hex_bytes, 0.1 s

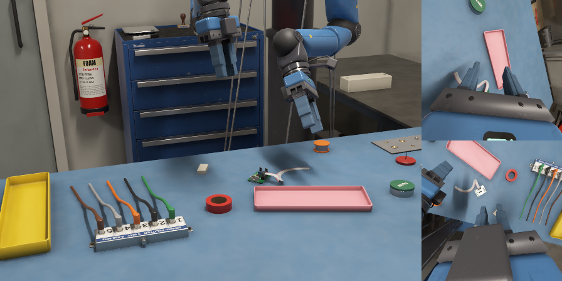R 28 255 1171, 16 96 -25, -76 -5 -65, 22. L 228 388 1164, 19 77 -61, -47 -47 -75, 51. Camera 525, -1 34 94, 100 3 0

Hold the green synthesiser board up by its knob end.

8367EB7EF7FF81176DC3A7A78227E974C813941745
